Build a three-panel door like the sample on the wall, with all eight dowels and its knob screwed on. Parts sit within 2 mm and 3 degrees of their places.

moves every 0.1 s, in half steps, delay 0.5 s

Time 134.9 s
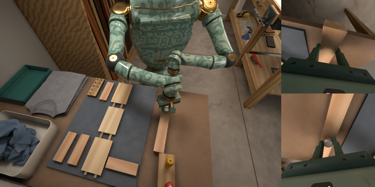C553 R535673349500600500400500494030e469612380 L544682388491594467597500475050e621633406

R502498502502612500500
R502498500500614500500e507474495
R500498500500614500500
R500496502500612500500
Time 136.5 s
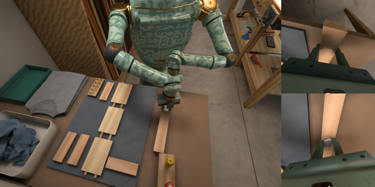C553 R535673349500600500600500492030e472594377 L544682388491594466597500475050e621633406

hold
R500498500500504500500
hold
hold
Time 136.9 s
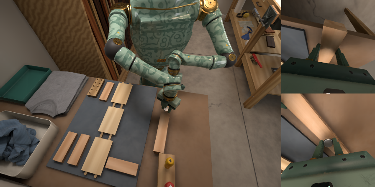C553 R535673349501600500562500421030e474589377 L544682388491594466597500475050e621633406

R498492502
R498488502
hold
hold
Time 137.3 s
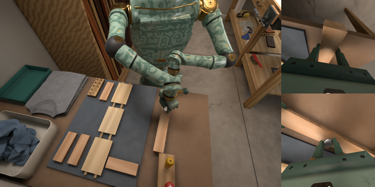C553 R535673349500600500545500410030e475589377 L544682388491594466597500475050e621633406

hold
hold
hold
R500498502
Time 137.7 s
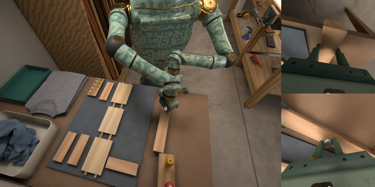C553 R535672349500600500545500411030e474588377 L544681388491593466597500475050e621633406

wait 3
R500494500500454500510
R500494500500408500500
R500498502502388500500
R500502504502388502500
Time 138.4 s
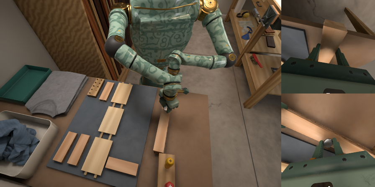C553 R535673349500600500545500411030e474588377 L544681388491594466597500475050e621633406

R500502502500388500500
R502502502500388500500
R502502502500386500500
R500500500500388500500
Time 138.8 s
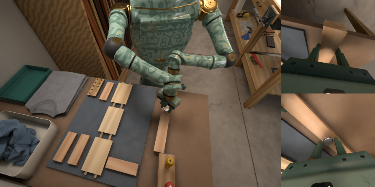C553 R535672349500600500584500445040e473592377 L544682388491594466597500475050e621633406

R500500500500388500500
R500500502500388500500
R500498502500386500500
R500498502500386502500e500514502
